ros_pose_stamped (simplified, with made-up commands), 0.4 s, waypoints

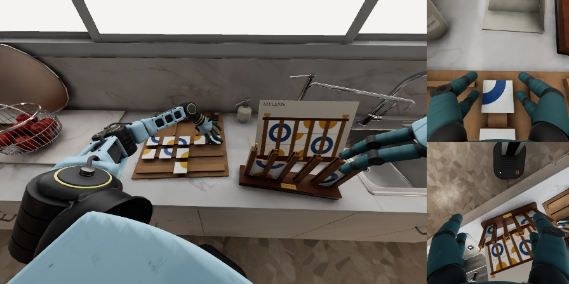R 380 -158 1307, 0 0 -100, 0 100 0, 112, tips 19 -66 131, 19 66 131, -19 66 131, -19 -66 131. L 583 299 975, 34 -52 -79, -83 -55 1, 67, tips 18 41 131, 19 -41 131, -19 -41 131, -19 41 131. Base. Head 32 49. Camera 121 42 1532, 56 34 -75, 52 -85 0
right_pose: {position: {x: 0.3799, y: -0.1580, z: 1.3065}, orientation: {x: 0.000, y: -1.000, z: 0.000, w: 0.001}}
right_gripper: {position: 0.1117}
right_thumb: {thumb_x: 0.0186, thumb_y: -0.0659, thumb_z: 0.1312}
right_index: {index_x: 0.0186, index_y: 0.0657, index_z: 0.1312}
right_middle: {middle_x: -0.0186, middle_y: 0.0657, middle_z: 0.1312}
right_ring: {ring_x: -0.0186, ring_y: -0.0657, ring_z: 0.1312}
left_pose: {position: {x: 0.5831, y: 0.2992, z: 0.9751}, orientation: {x: 0.833, y: -0.446, z: 0.288, w: 0.157}}
left_gripper: {position: 0.0666}
left_thumb: {thumb_x: 0.0183, thumb_y: 0.0415, thumb_z: 0.1309}
left_index: {index_x: 0.0186, index_y: -0.0413, index_z: 0.1309}
left_middle: {middle_x: -0.0186, middle_y: -0.0415, middle_z: 0.1309}
left_ring: {ring_x: -0.0186, ring_y: 0.0410, ring_z: 0.1308}
base: {forward: 0.0000, left: 0.0000, turn_left: 0.000}
head: {pan: 0.550, tilt: 0.849}

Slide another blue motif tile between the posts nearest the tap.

left_pose: {position: {x: 0.5821, y: 0.2997, z: 0.9633}, orientation: {x: 0.833, y: -0.447, z: 0.289, w: 0.154}}
left_thumb: {thumb_x: 0.0183, thumb_y: 0.0416, thumb_z: 0.1309}
left_middle: {middle_x: -0.0186, middle_y: -0.0409, middle_z: 0.1308}
left_ring: {ring_x: -0.0186, ring_y: 0.0412, ring_z: 0.1308}
base: {forward: 0.0001, left: 0.0003, turn_left: 0.000}
